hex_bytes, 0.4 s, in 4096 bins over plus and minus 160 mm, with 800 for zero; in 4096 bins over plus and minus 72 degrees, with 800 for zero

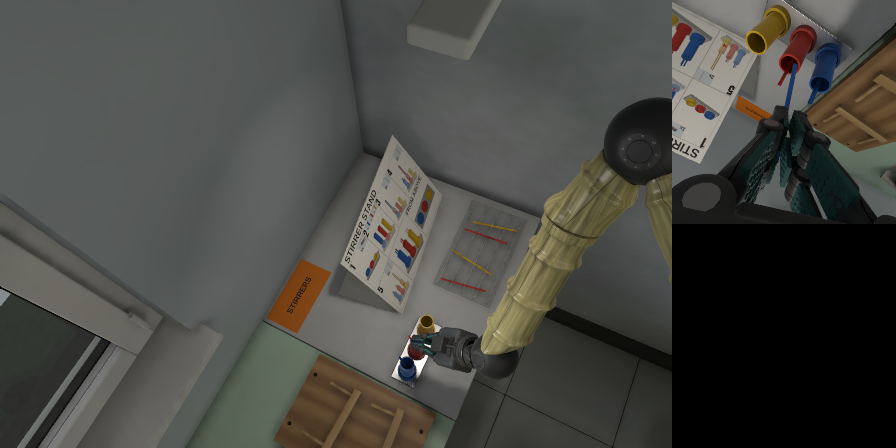R 39 1223 305, -54 78 31, -29 17 -94, 5. Base. Camera 1467, -12 88 45, 99 13 0

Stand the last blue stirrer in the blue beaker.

75D9498AD8057AE958FFF800800800
